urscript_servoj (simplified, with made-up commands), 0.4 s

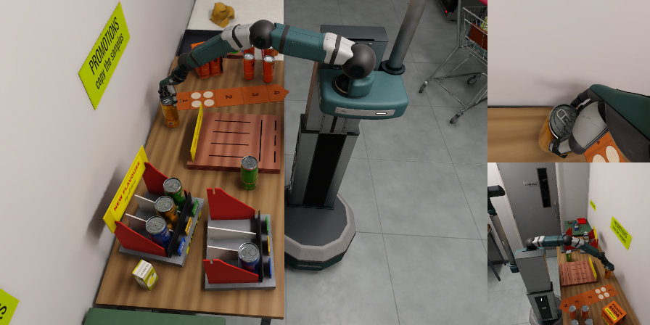R joints 102 76 49 22 29, -67 -745 1034, 29 -5 -96, -57 -81 -13, 44, tips 16 6 124, 16 84 125, 6 45 63. Torso joints 890. Base. Camera 1112 -312 2110, -62 -5 -78, -7 100 -1
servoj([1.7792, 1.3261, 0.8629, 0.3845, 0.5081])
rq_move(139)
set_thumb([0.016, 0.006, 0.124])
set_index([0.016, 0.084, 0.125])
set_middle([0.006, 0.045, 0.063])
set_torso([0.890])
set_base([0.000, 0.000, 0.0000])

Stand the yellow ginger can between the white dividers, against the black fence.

servoj([1.7873, 1.3026, 0.9579, 0.2708, 0.6916])
rq_move(177)
set_thumb([0.018, 0.015, 0.124])
set_index([0.016, 0.076, 0.125])
set_base([0.000, 0.000, -0.0002])
